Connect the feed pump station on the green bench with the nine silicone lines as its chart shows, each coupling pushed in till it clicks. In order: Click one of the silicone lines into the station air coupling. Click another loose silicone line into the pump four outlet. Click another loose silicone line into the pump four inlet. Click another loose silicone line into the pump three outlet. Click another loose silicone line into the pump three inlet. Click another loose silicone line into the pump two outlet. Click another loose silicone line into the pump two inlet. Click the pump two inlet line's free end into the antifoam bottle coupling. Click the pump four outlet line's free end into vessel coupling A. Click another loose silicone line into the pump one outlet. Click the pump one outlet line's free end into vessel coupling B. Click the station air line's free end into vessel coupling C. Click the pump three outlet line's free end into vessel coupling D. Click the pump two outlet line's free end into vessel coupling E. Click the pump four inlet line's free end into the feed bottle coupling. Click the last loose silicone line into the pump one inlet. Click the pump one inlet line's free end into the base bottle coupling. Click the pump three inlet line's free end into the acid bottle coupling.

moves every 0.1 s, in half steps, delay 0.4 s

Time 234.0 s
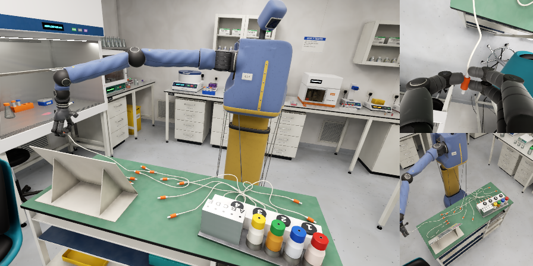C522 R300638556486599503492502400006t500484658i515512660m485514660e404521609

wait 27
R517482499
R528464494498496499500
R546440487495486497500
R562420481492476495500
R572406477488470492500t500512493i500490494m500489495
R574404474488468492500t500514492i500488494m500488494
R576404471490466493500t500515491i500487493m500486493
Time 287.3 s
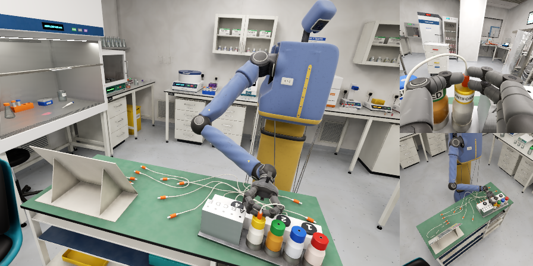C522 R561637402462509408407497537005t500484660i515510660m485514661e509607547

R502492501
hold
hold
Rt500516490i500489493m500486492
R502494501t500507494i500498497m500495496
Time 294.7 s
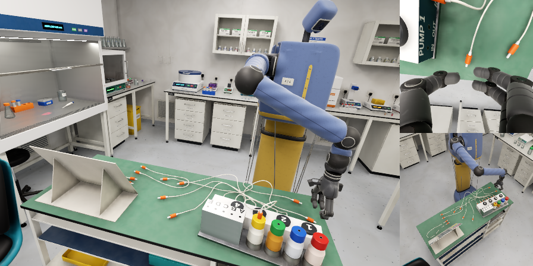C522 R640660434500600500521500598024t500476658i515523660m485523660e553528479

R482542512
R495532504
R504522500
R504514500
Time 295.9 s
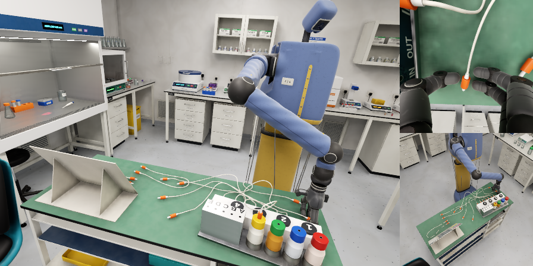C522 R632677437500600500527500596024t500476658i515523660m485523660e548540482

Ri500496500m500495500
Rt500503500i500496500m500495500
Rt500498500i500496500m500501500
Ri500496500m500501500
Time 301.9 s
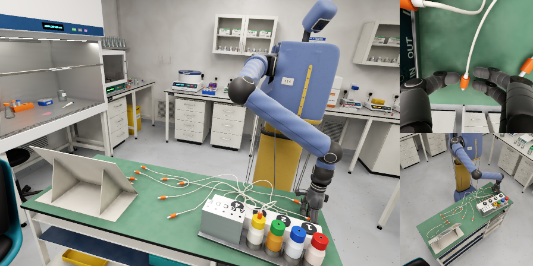C522 R632677437500600499527500596024t500476659i515522660m485523660e548540482

R530436491e523462486
R528438490e519460489
R522456493
hold
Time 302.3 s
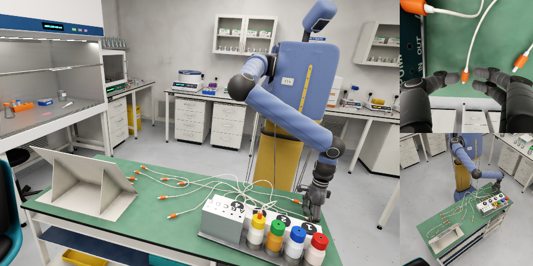C522 R633671437500600499527501596024t500476659i515522660m485523660e547537482

hold
hold
R498512503507500514500
R492524505514500530500e604482468
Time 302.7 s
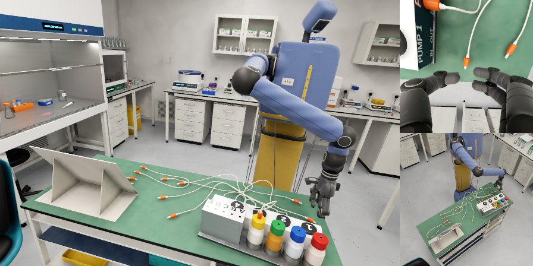C522 R638660435500600499527501596024t500476659i515522660m485523660e550529480

R495528504515498536500e634470463
R493526503514498533500e632474469
R490532505509500523500e595486478
R488532504e545500489
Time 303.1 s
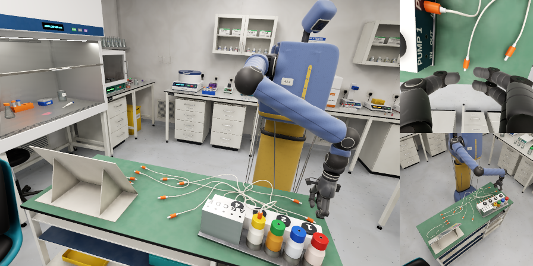C522 R637662435494600503527499596024t500476659i515522660m485523660e554529479

R487534506
R490526505
R494522506
R500516504
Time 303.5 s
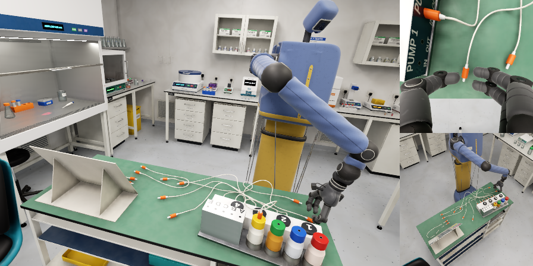C522 R634668436475596511527496596024t500476659i515522660m485523660e578523472

R501508503
hold
hold
hold
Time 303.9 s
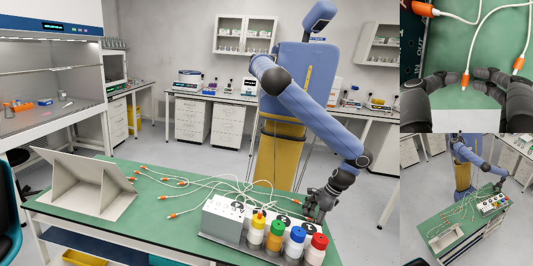C522 R632674436475596511527496596024t500476659i515522660m485523660e579527472

hold
hold
R502496501
hold
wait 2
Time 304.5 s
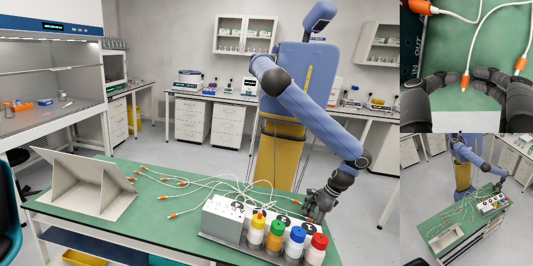C522 R632675437475596511527496596024t500476659i515522660m485523660e579528472

R499498502
R497500501
hold
R500498500
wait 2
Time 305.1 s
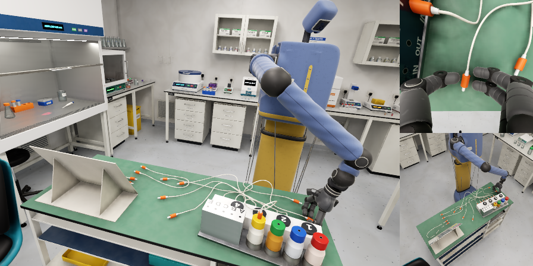C522 R632675436475596511527496596024t500476659i515522660m485523660e579527472

hold
Rt500505500i500495500m500495500
hold
Rt500505500m500495500
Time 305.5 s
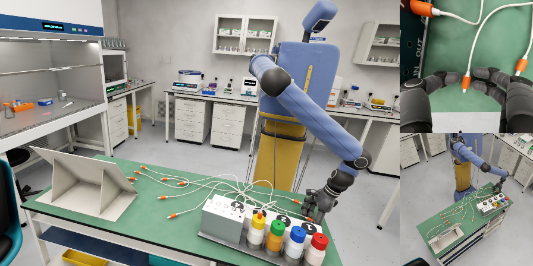C522 R631675436475596511527496596024t500476659i515522660m485523660e579528472

Rt500503500i500495500m500495500
Rt500503500i500495500m500495500
Rt500503500i500495500m500495500
Rt500499500i500495500m500501500
Rt500503498i500498499m500497499
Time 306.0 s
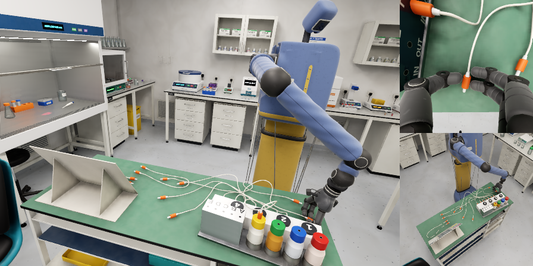C522 R631675436475596511527496596015t500481659i515518660m485519660e579528472

R502500501t500509494i500493496m500492496
R501498503t500515491i500489493m500487493
R501490503t500516491i500488493m500486493
R502482501
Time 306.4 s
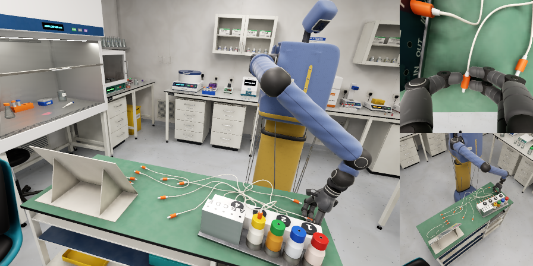C522 R631675436475596511527496596011t500481659i515513661m485516660e579528472

R502472501i500488494
R502464501
R502460501t500515491
R499464502
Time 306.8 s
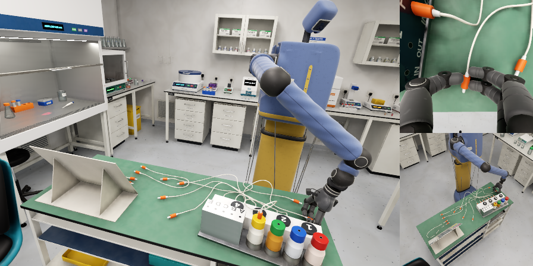C522 R631674436475596511527496596007t500484658i515512659m485514660e578527472

R501476503
R502490501
hold
hold
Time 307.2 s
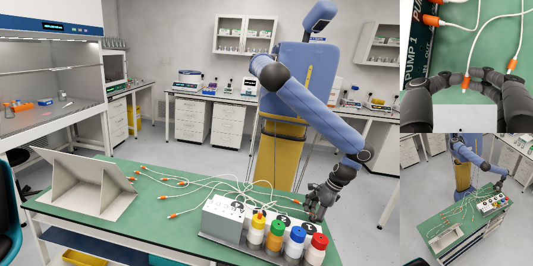C522 R631667436475596511527496596007t500484658i515512660m485514660e577523472

R501482503500502500500
R498466503499506497500
R486458507494522487500e428478515
R471458512490540479500e379480529
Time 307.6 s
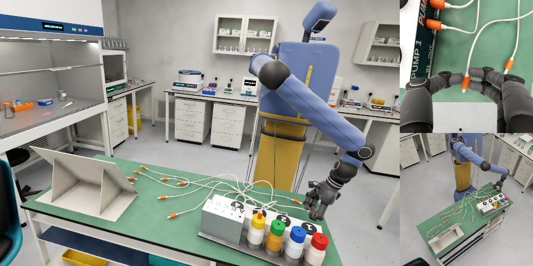C522 R631665436475596511527496596007t500484658i515512660m485514660e576521473

R458460513489550474500e356482542
R456470517491550473500e355504551
R451472516492550471500e349518564
R453476517495552471500e351526572
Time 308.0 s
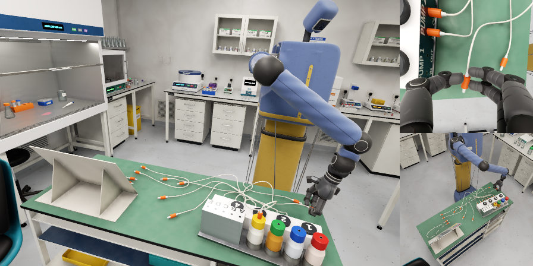C522 R629659437482598510538497593007t500484658i515512660m485514660e569517474

R454476516496554469500
R449474512498556470500
R446478510499556468500
R447478504500556467500
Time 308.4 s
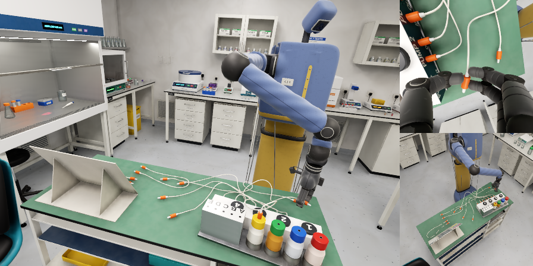C522 R620653440505600505568493573007t500484658i515512660m485514660e539516485

R448478500502556468500e393548607
R447478497505556467500e404548607
R448478492506556466500e412548610
R447484490506556466500
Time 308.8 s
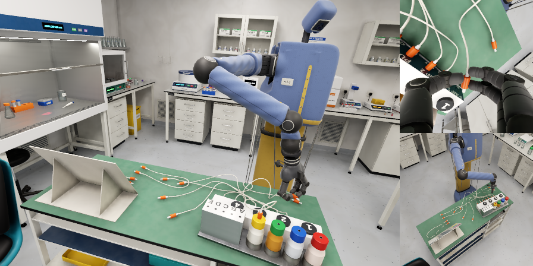C522 R609648442527596496589476540007t500484658i515512660m485514660e510523504

R449478483506554466500
R450482485507552464500
R451482480508552462500
R451482480509552460500e461550594
